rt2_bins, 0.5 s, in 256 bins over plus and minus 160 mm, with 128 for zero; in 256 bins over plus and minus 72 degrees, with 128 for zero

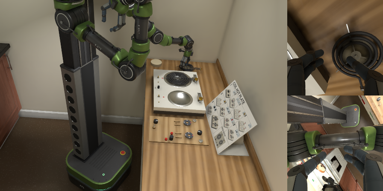R 303 -213 1598, -47 -1 -88, 88 0 -47, 40, tips 0 -29 145, 12 28 146, -12 28 146. L 349 747 932, -2 -20 -98, 9 97 -21, 52, tips 0 35 146, 12 -34 147, -12 -34 147. Base. Camera 971 -1063 2049, -38 69 -62, 85 52 6

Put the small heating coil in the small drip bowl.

0 128 128 128 128 128 128 174 128 128 128 128 128 128 128 128 128 127 127 112 131 128 128 188 128 123 127 128 130 128 128 130 128 128 128 128
